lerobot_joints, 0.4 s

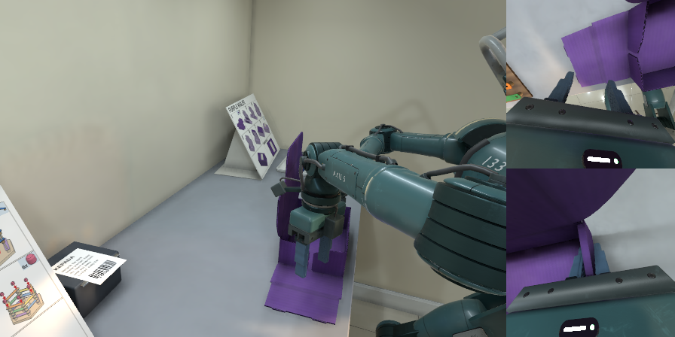R joints 79 41 -89 122 -133 83 -99, 470 -120 21, 55 3 -84, 4 -100 -1, 14. L joints 115 49 -111 114 105 -83 33, 408 201 93, -1 1 -100, -46 -89 0, 61. Torso joints 255. Base. Camera 357 757 480, 29 -89 -35, -94 -33 5
{"right_j1.pos": 79.0, "right_j2.pos": 41.4, "right_j3.pos": -89.3, "right_j4.pos": 122.4, "right_j5.pos": -133.0, "right_j6.pos": 82.5, "right_j7.pos": -98.8, "right_grip.pos": 13, "left_j1.pos": 115.3, "left_j2.pos": 48.8, "left_j3.pos": -111.3, "left_j4.pos": 113.7, "left_j5.pos": 105.0, "left_j6.pos": -82.7, "left_j7.pos": 33.4, "left_grip.pos": 55, "t1.pos": 254.7, "forward.pos": 0.0, "left.pos": 0.0, "turn_left.pos": 0.0}

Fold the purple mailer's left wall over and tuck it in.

{"right_j1.pos": 77.7, "right_j2.pos": 41.0, "right_j3.pos": -90.8, "right_j4.pos": 122.0, "right_j5.pos": -136.8, "right_j6.pos": 81.8, "right_j7.pos": -97.5, "right_grip.pos": 13, "left_j1.pos": 115.8, "left_j2.pos": 52.6, "left_j3.pos": -114.4, "left_j4.pos": 111.5, "left_j5.pos": 103.7, "left_j6.pos": -82.3, "left_j7.pos": 52.9, "left_grip.pos": 55, "t1.pos": 253.3, "forward.pos": -0.1, "left.pos": 0.0, "turn_left.pos": 0.0}
